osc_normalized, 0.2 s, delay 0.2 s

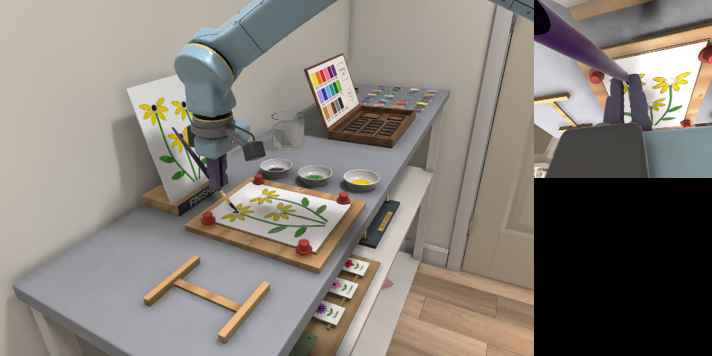R 690 211 70, 8 -1 -100, 0 -100 1, 7. Camera 304 664 355, 48 -76 -44, -86 -51 -5

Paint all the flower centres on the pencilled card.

[0.001, 0.036, -0.002, 0.000, 0.000, 0.000, 1.00]
